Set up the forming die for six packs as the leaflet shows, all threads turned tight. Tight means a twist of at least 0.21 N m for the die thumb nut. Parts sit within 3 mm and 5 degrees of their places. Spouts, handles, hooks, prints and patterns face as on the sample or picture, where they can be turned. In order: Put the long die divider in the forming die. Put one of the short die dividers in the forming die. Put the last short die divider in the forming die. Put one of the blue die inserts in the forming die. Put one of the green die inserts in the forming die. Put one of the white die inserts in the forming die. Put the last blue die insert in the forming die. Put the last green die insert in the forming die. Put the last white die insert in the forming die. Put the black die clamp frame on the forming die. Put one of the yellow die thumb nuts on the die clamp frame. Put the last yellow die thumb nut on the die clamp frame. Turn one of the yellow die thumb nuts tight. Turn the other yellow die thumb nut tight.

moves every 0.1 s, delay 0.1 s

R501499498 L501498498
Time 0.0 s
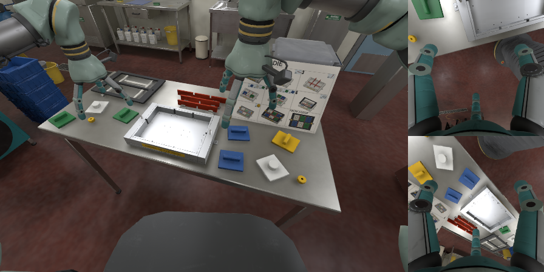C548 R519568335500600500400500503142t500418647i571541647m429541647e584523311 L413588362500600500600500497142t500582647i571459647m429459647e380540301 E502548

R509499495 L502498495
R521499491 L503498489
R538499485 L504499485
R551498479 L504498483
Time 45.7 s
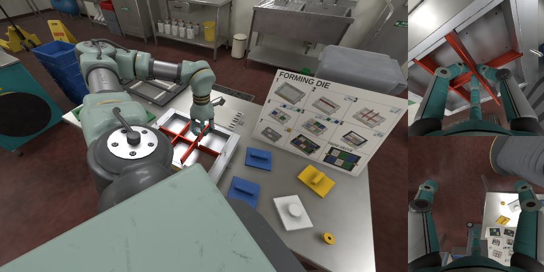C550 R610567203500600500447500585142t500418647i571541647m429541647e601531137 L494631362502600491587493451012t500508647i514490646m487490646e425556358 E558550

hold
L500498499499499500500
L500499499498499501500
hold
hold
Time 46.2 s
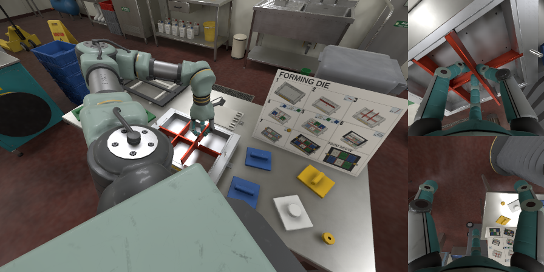C550 R610567203500600500447500585142t500418647i571541647m429541647e601531138 L494631362502599490588493452012t500508647i514490646m487490646e425556358 E558550

L500499499
L499501499
L499503499
L499504499
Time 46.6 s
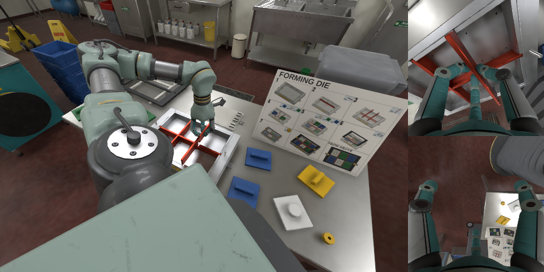C550 R610567203500600500447500585142t500418647i571541647m429541647e601531137 L495631362502599489588493452012t500508647i514490646m487490646e426556359 E558550

L500504499
L500503499
hold
L499500498
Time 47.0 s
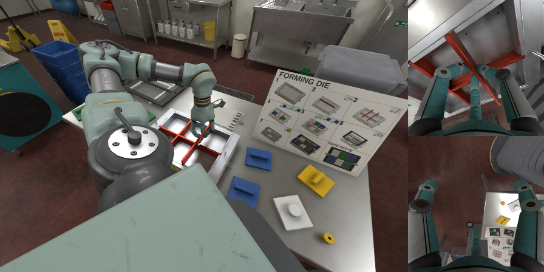C550 R610567203500600500447500585142t500418647i571541647m429541647e601531137 L495633362502599489588493452012t500508647i514490646m487490646e426557359 E558550

hold
hold
hold
L500504499
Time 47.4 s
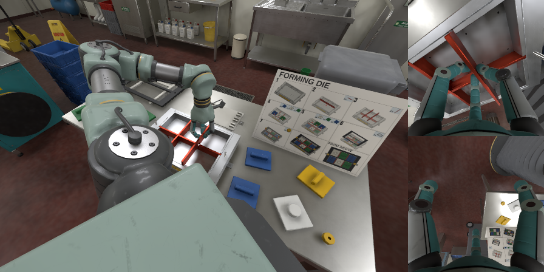C550 R610567203500600500447500585142t500418647i571541647m429541647e601531137 L494634362502599489588493452012t500508647i514490646m487490646e426557359 E558550

L500508499
L500509499
L500505500
L500502500
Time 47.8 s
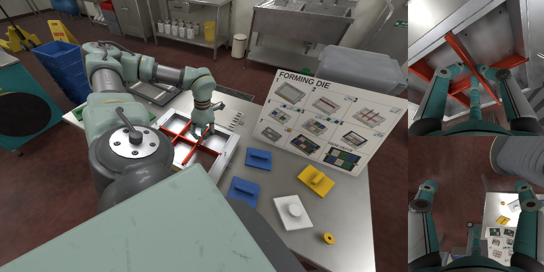C550 R610567203500600500447500585142t500418647i571541647m429541647e601531137 L495637362502599489588493452012t500508647i514490646m487490646e427557359 E558550

L499500500
L498500499
L498500498
L499500498
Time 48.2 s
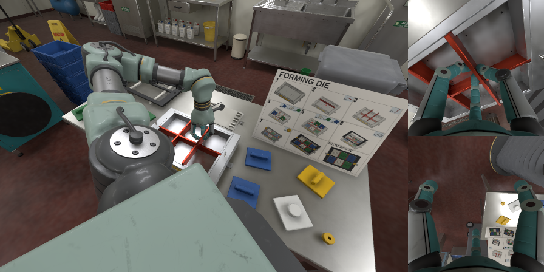C550 R610567203500600500447500585142t500418647i571541647m429541647e601531138 L494637362502599489588493452012t500508647i514490646m487490646e427557359 E558550

L500501498
L500503499
L500506499
L500507499
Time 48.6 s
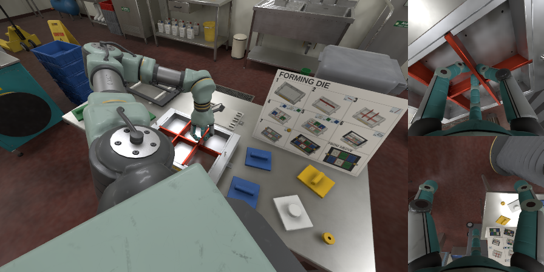C550 R610567203500600500447500585142t500418647i571541647m429541647e601531137 L494639362502599489588493452012t500508647i514490646m487490646e427558359 E558550

L500506499
L499503499
hold
hold
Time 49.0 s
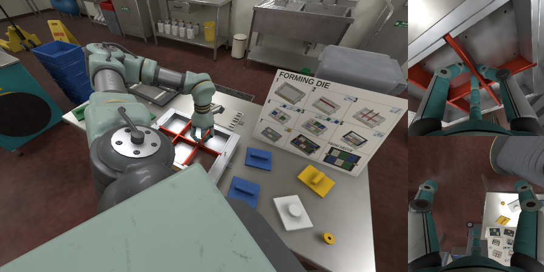C550 R610567203500600500447500585142t500418647i571541647m429541647e601531137 L494641362502599489588493452012t500508647i514490646m487490646e428558360 E558550

hold
L501499501t500492496i501501500m499501500
L502499503501500500500t500501500i499500500m500500501
L503498506504500501500t500502500i501500500m499500500
L502496508508500501500t500503500i503500500m498500500
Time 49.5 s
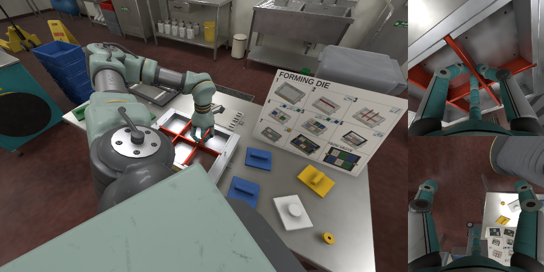C550 R610567203500600500447500585142t500418647i571541647m429541647e601531138 L495641363502599489588494452014t500509647i513488646m486488647e428558360 E558550

L501487506508500501500t500503500i505499500m497499499
L501477502506500501500t500511499i509497500m492497499
L505470498504503500500t500519498i515493500m486494500
L512471494504508500500t500520499i514494500m486494500
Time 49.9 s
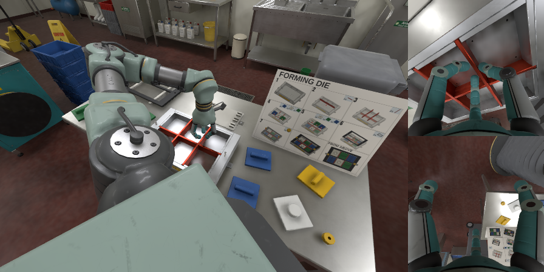C550 R610567203500600500447500585142t500418647i571541647m429541647e601531137 L495636365500600497588499452026t500517647i519487646m482487646e428558360 E558550

L525480489503518500500t500513500i508497500m491497500
Re501500502 L538490484501526501500t500505500i502500500m497500500e538506517
L546498482500532501500t500501500e549506520
L549500481500533500500e553506518
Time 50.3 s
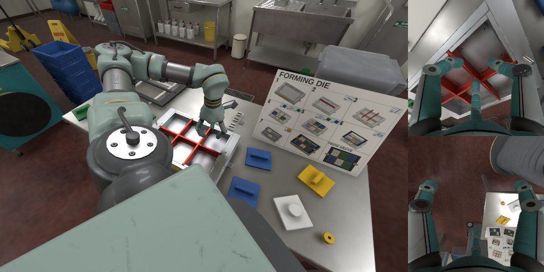C550 R610567204500600500447500585142t500418647i571541647m429541647e602531138 L505630362500600500575500434052t500533646i529483646m471483646e434559363 E558550

L548500481500533500500
L548500480500533500500
L548500480500533500500
L547500480500533500500
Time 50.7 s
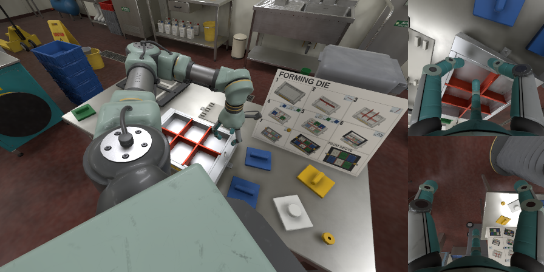C550 R610567203500600500447500585142t500418647i571541647m429541647e601531137 L522631355499600500543500410051t500533646i529483646m471483646e451560368 E558550

L548500481500533500500
L548500481500533499500
L548500481500533499500
L546501482500532499500
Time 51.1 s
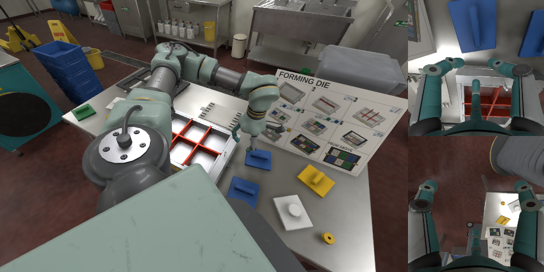C550 R610567203500600500447500585142t500418647i571541647m429541647e601531137 L539631349499600500504500400051t500533646i529483646m471483646e471561370 E558550

L537505485500526500500
L525511489500518500500
L512512494500510500500
L504510498
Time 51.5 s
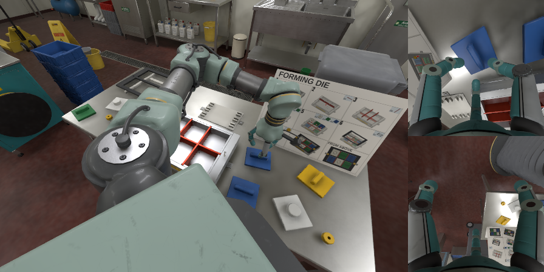C550 R610567203500600500447500585142t500418647i571541647m429541647e601531138 L551634344499600500475500403051t500533646i529483646m471483646e486562369 E558550

L500505500
L499503500
hold
hold
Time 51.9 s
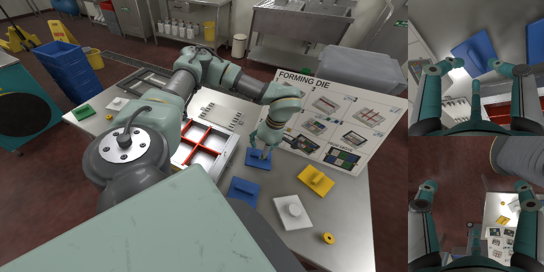C550 R610567203500600500447500585142t500418647i571541647m429541647e601531137 L552636344500600500473500404051t500533646i529483646m471483646e488563368 E558550

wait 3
L498499500
L497499501
hold
hold
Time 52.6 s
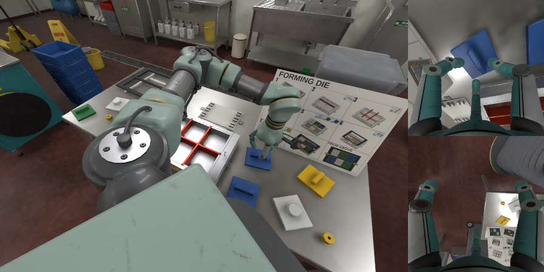C550 R610567203500600500447500585142t500418647i571541647m429541647e601531137 L552636344500600500473500404051t500533646i529483646m471483646e487563368 E558550

hold
L499507500t500501500i501500500m499500500
L499516501
L499522500
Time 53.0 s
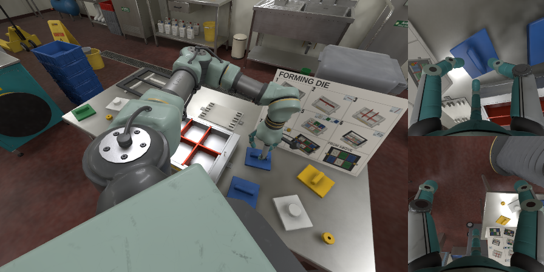C550 R610567203500600500447500585142t500418647i571541647m429541647e601531137 L552638344500600500473500404051t500534646i529483646m471483646e487564368 E558550

L499521500
L499513500500500499500
L499506500
hold
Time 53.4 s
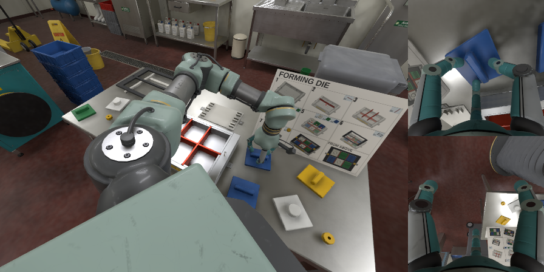C550 R610567203500600500447500585142t500418647i571541647m429541647e601531137 L552644344500600500473500404052t500534646i530483646m470483646e488568368 E558550

hold
hold
Lt500492500i493504500m507504500
Lt500488500i490506500m510505500
Lt500488500i490506500m510506500
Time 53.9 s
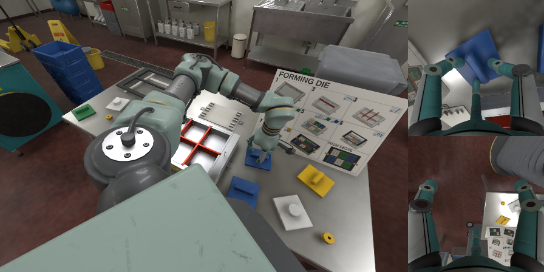C550 R610567203500600500447500585142t500418647i571541647m429541647e601531137 L552645344500600500473500404046t500530646i527485647m473485647e487568368 E558550

Lt500488500i489506500m511506500
hold
Lt500495498i492504497m508504497
Lt500488493i484510490m516510490
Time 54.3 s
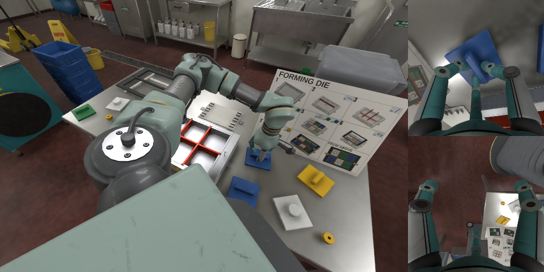C550 R610567203500600500447500585142t500418647i571541647m429541647e601531137 L552644344500600500473500404023t500519647i516490647m484490647e487568368 E558550

Lt500479487i476515482m524515482
L499495500t500478487i480515484m520515484
L499488499t500476487i486515489m514515489
L499478499t500476487i489516491m511516491
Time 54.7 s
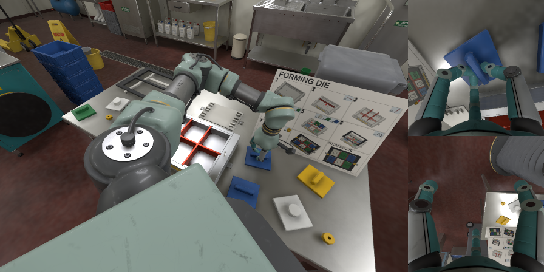C550 R610567203500600500447500585142t500418647i571541647m429541647e601531137 L551644344500600500473500404010t500518645i506492641m494492641e487568368 E558550

L499469499t500477488
L499460500i490517490m510517490
L499454500
L499453500
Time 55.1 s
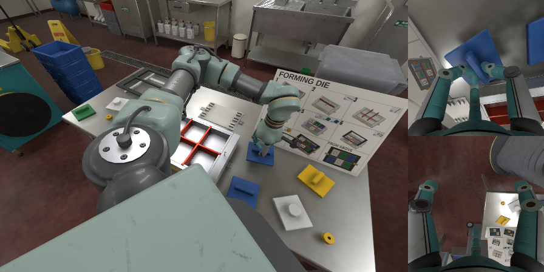C550 R610567203500600500447500585142t500418647i571541647m429541647e601531137 L551634344500600500473500404010t500519646i506492642m494492642e487563368 E558550

L499456500t500476486i491517490m509517490
L499466500
L499480499i492518491m508517491
hold
